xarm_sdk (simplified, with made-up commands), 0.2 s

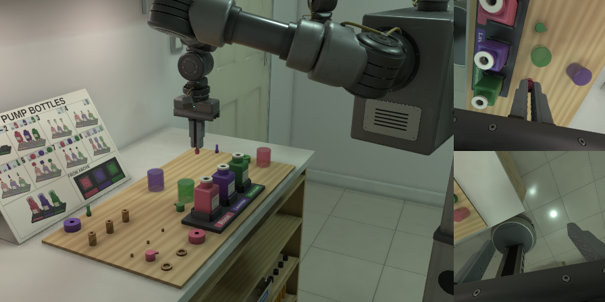R 488 -312 298, 0 0 -100, 0 -100 0, 110. L 517 262 169, 1 0 -100, 97 26 1, 7. Base. Camera -285 1118 595, 59 -72 -36, -77 -63 0
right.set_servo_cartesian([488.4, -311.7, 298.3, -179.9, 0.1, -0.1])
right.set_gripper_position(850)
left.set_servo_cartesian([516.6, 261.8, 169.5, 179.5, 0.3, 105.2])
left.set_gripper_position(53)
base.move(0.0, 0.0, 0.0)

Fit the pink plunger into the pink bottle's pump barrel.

right.set_servo_cartesian([488.5, -311.4, 298.3, -180.0, 0.0, -0.1])
left.set_servo_cartesian([465.0, 301.5, 173.3, 180.1, 0.1, 105.2])
left.set_gripper_position(0)
